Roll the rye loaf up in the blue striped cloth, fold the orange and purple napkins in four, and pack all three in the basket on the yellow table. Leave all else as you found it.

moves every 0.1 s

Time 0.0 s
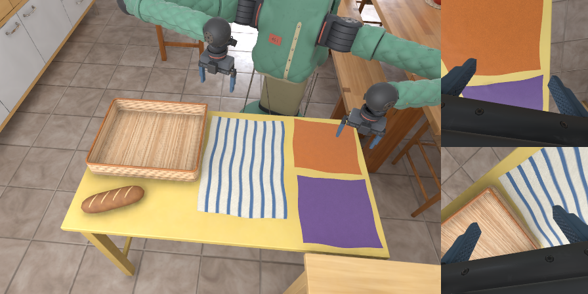C553 R498677458500600500590500457110e409640546 L624703415500600500590500457110e741667459

R500499501 L500498501
R500497502 L500497501
R500493502e501497496 L500493501e497495497
R499488502e501491497 L499487502e497488497
R499482501e501486496 L499481502e497484496
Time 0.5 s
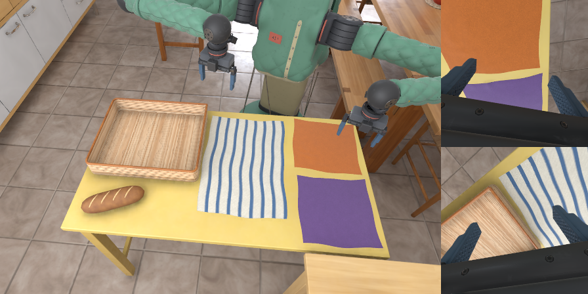C553 R498674458500600500590500457110e409637547 L624700415500600500590500457110e741664459

R500478502e501483496 L500477502e497481496
R500473501e502479496 L500473501e497478496
R500476501e501482496 L500476501e497480496
R499478501e501483496 L499478501e497481496
R499480501e501483496 L499479501e497480496
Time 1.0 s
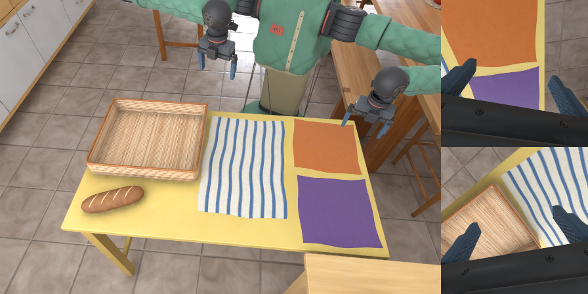C553 R498662458500600500590500457110e409626546 L624688415500600500590500457110e741654459

R500480502e501483496 L499479501e497480497
R500480502e501483496 L500480502e497481497
R500480501e501483496 L500480502e497481497
R499480501e501484496 L500480501e497482496
R499480501e501484496 L500479501e497481496
